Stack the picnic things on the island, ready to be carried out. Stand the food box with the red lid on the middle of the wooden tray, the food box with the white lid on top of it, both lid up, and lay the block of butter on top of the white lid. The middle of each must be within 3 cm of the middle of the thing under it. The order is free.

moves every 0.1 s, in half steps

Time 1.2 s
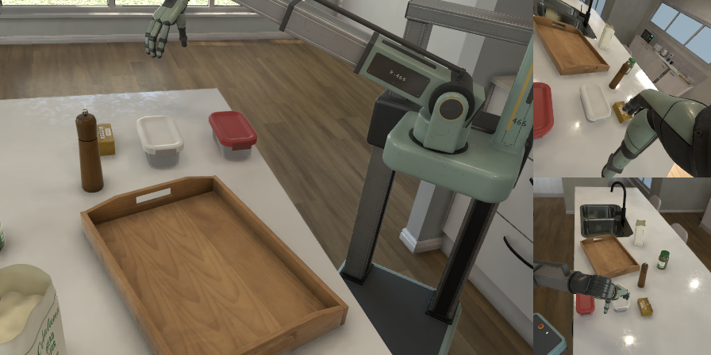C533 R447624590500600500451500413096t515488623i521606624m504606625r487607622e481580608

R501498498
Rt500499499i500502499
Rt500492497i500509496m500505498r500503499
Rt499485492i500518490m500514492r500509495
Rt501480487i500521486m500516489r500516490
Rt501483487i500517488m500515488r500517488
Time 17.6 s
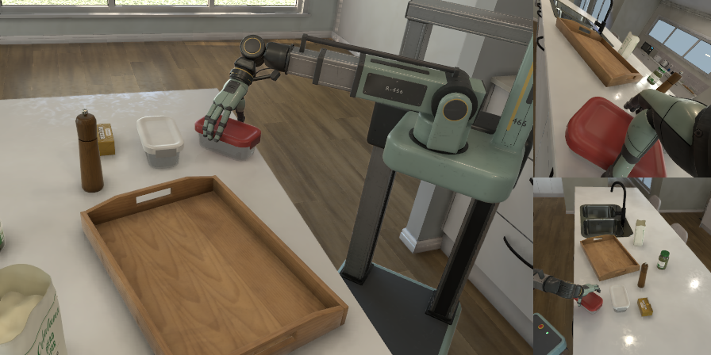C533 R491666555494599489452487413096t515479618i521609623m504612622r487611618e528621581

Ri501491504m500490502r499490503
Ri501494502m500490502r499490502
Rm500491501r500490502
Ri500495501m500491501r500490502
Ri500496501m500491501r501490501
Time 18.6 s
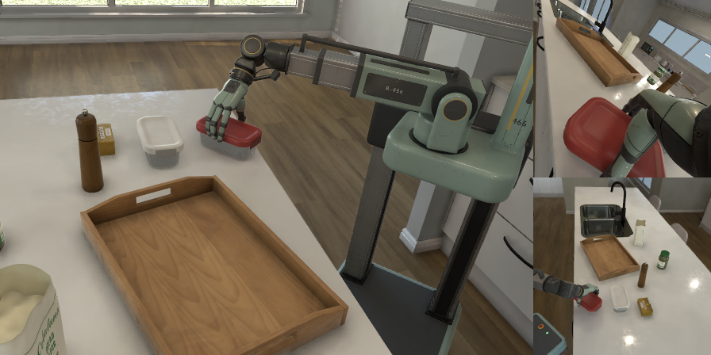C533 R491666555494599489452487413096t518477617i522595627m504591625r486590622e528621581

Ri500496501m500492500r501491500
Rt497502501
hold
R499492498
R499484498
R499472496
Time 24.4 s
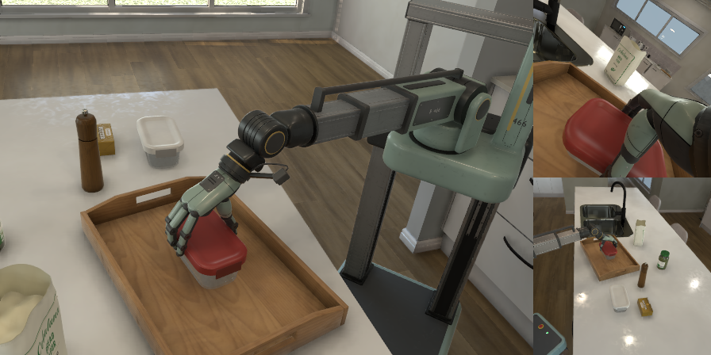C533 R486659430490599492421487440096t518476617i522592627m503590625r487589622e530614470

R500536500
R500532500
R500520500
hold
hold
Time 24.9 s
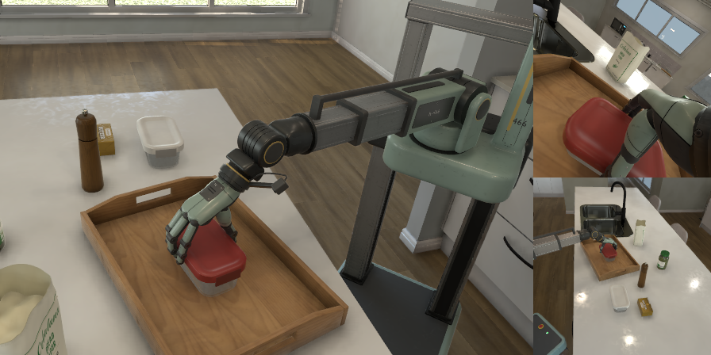C533 R486664431490599492421487440096t518476617i522593627m503590625r486589622e530619470

hold
R499506498t498502501i500499500m500497500r500496500
Rt500501500i500499500m500499500r500500501
Rt499499500i500501500m500501500r500501500
Ri500499501
Rt502498499m500501500r500501500
Rt502499499i500501500m500501500r500501500
Rt500496496i500504499m500505500r500505500
Rt496493493i500515493m500511500r501512499
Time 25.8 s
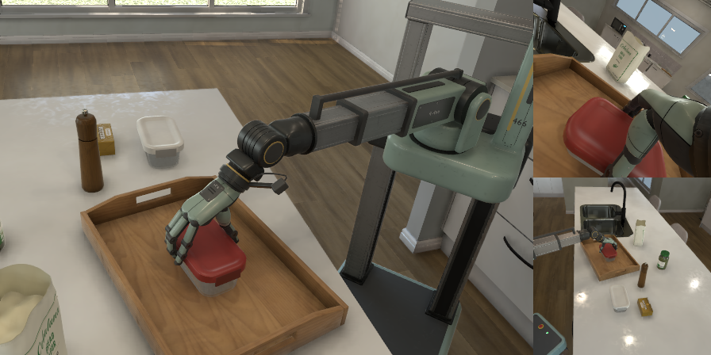C533 R486664431490599492421487440096t520471615i522598627m503593625r486592622e530619470

Rt495492489i499522488m501517498r501515498
Rt495494490i499526484m501519495r501519494
Rt498500499i500513492m501513495
R501494502t501506507i500498502
R502490501t502509509i500495504r500503499
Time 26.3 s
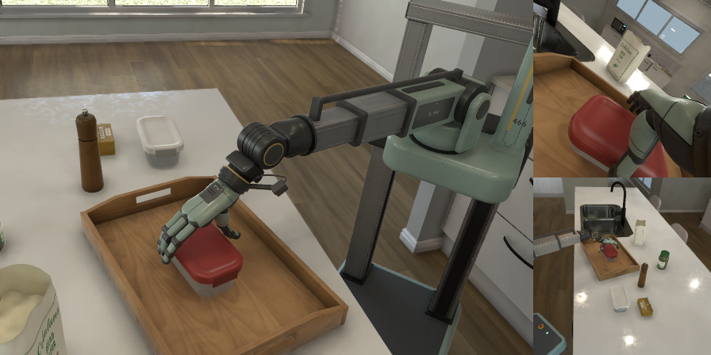C533 R486665430490599492421487440096t514466608i521622614m504615620r487615617e530619470

R505476505t501510508i500495504
R506460507t500508505
R504442513t500504502i500495503m500498501
R496426522t500501500i500497501m500500501
R483426550t500502501m500501500
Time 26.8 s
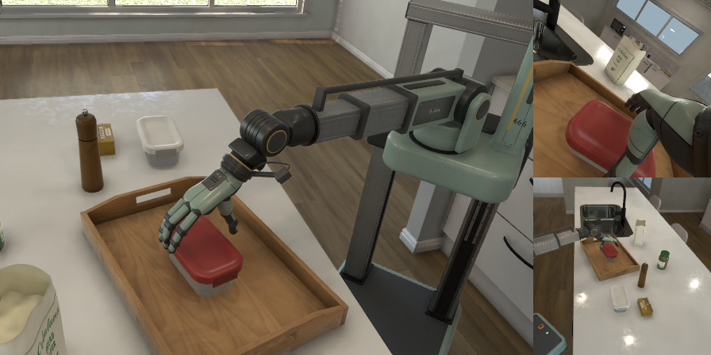C533 R487657432490599492421487440096t515477617i521614619m504614621r487616617e531613471

R469440583t500505502i500497501m500499500
R459458613t500499500i500502499m500500499
R452474632500504500500t500501500
R448484639500506500500t500499500i500502500m500501500
R448492639500510500500t501500500
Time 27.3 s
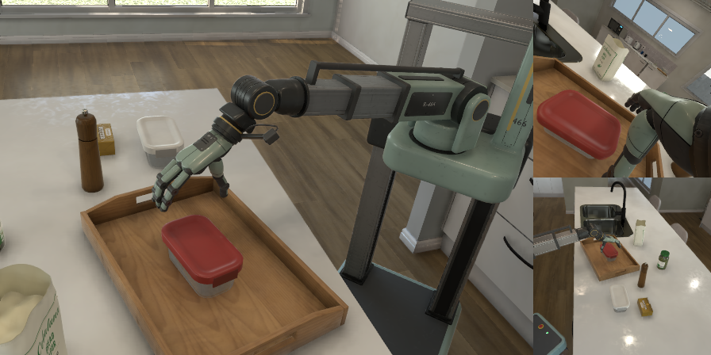C533 R480649452490599492420487441096t515479618i521616618m504615620r487616617e526606488

R448496641500512500500t501500500
R448498641500514500500i500499500
R448498641500514500500
R446498642502514501500t499500500
R448498639502514501500
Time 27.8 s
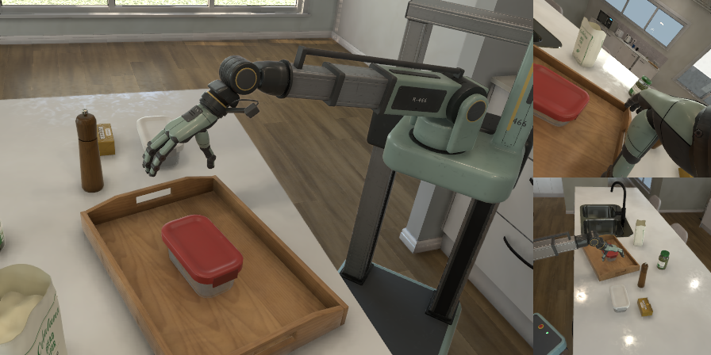C533 R470648478489599492416487448096t516479618i521614619m504615620r487616617e519606509

R448498639502514501500
R448498639500512500500
R448498639500512500500
R448498641500512500500
R448498639502514499500
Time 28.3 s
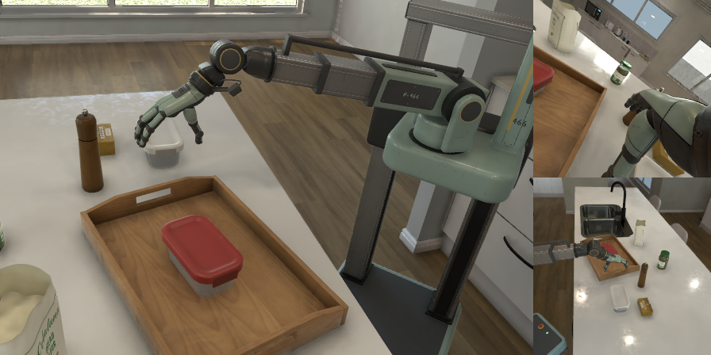C533 R460648505489599494412487455096t515479618i521614619m504615620r487616617e512606529

R448498639502514499500
R448500639502514499500
R450504633502514499500
R455510621500514500500
R464514600501512502500
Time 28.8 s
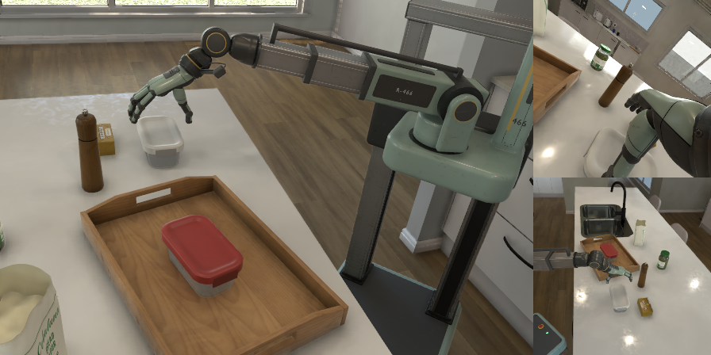C533 R451648531489599495408487463096t515479618i521615619m504615620r487616617e505606549

R472520578501510502500
R482520553
R488520532502504499500
R494514514
hold
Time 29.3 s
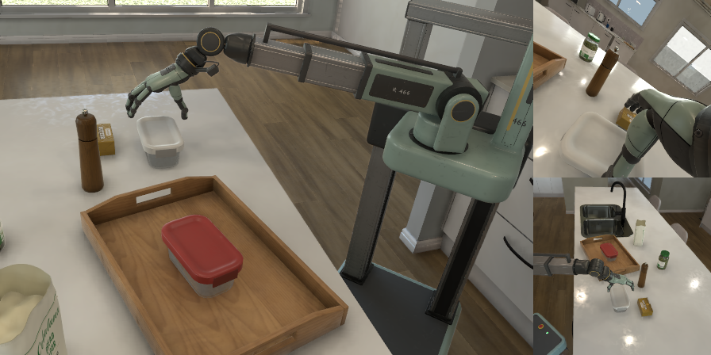C533 R447652542488599496407487467096t515479618i521615619m504615620r487616617e502609557

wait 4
R499498498
hold
R501498496
hold
hold
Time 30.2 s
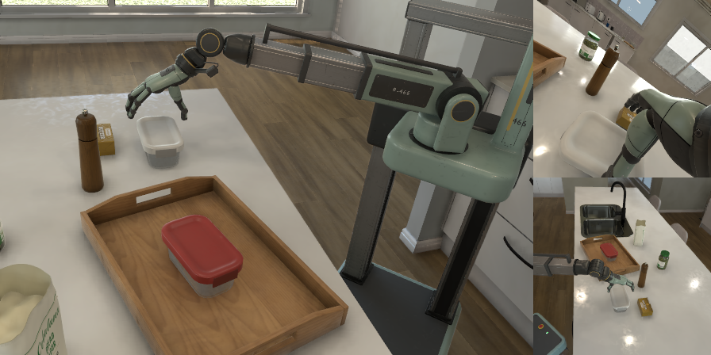C533 R446653542488599496406487467096t515479618i521615619m504615620r487616617e502609556

hold
hold
R500518500
R500540500
R500560500
R498568499
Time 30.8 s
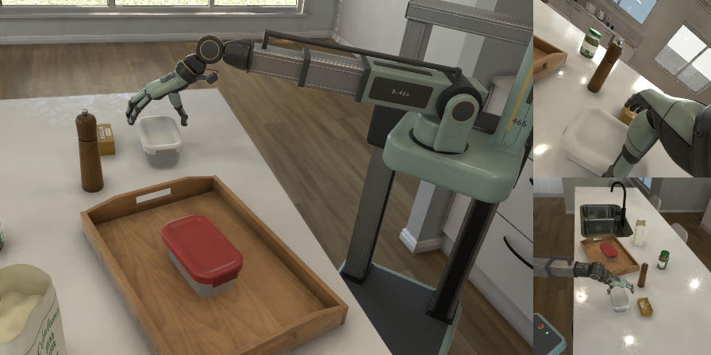C533 R446658542488599496406487467096t515479618i521615619m504615620r487616617e502613557

R495560497
R493550496
R493532496
hold
hold
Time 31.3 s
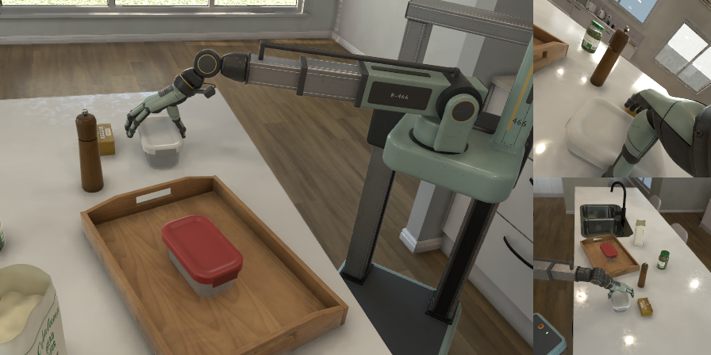C533 R445666541488599496406487467096t515479618i521615619m504615620r487616617e501620556

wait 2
Ri501493503m500491502r500490503
Ri501490503m499490502r499490503
Ri501490503m499490502r499490503
Ri500490503m500490501r499490502
Ri500490502m500491501r500490502
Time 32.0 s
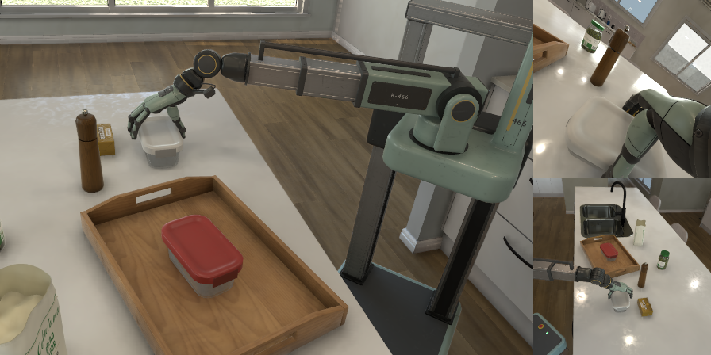C533 R445666541488599496406487467096t515479618i522603623m503603623r486604620e501621556

Ri500490502m500492501r500490502
Ri500490501m500493501r501490501
Ri499490501m500493501r501490501
Ri499490500m500493501r501490500
Ri499490500m500493501r501490500
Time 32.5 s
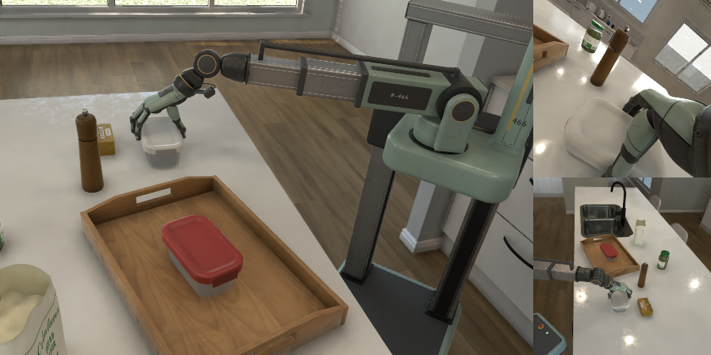C533 R445666541488599496406487467096t516478617i521592624m503592624r487592622e501621556

Ri500490500m501493501r501490500
Ri500490500
Rr500490500
hold
R501498498
R499490498
R499480498
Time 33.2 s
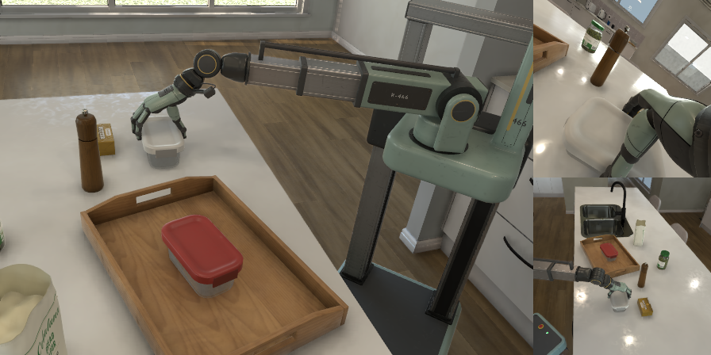C533 R445666541488599496407487467096t518477617i521590624m504590625r486589622e501620556

R499460498
R503442495
R507424481500498500500
R512410463
R523410433500496500500
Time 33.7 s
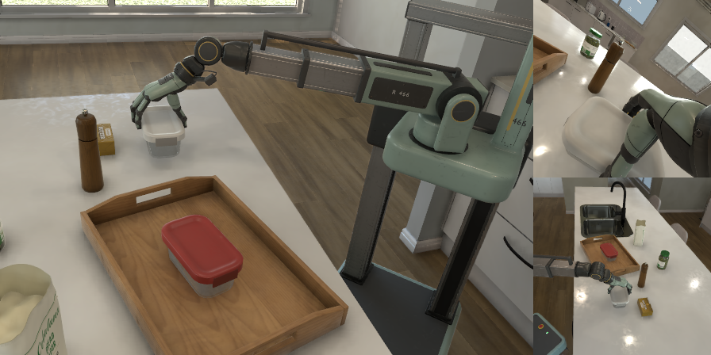C533 R446656540488599496407487466096t518477617i521590624m504590625r486589622e501612555

R532416406500496500500
R540434385500494500500
R546450369500494500500
R548466362500494500500
R549476357500494500500
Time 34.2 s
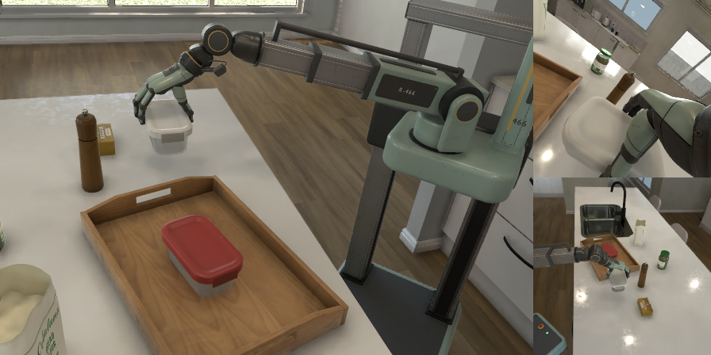C533 R453644519488599496408487463096t518477617i521590624m504590625r486589622e507601539

R549484357498492501500
R551486357498492501500
R551486357498492501500
R551486357500494500500
R551486357500494500500
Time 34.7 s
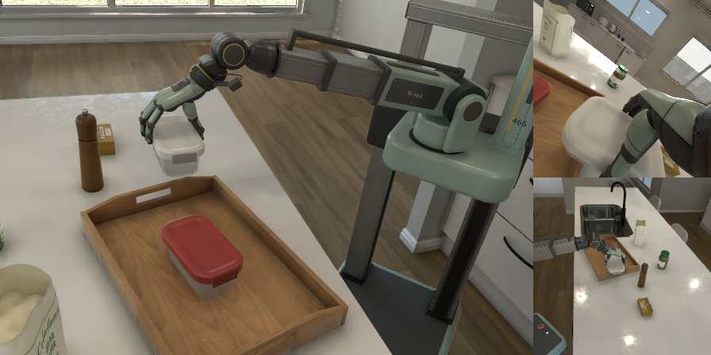C533 R462641493488599495410487459096t518477617i521590624m504590625r486589622e515599517

R551486357500494500500
R551486357500492500500
R549486357
R549486357500492500500
R549488355
